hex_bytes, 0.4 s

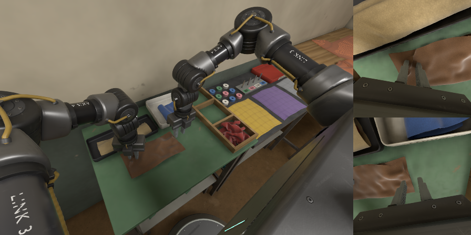R 37 561 424, -3 100 -3, 81 5 58, 28. L -152 600 326, -1 100 0, 100 1 3, 18. Base. Camera 615, 3 74 67, 100 -5 0

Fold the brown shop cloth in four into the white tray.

800800800800800800BE07F9803827800800800D65800800800
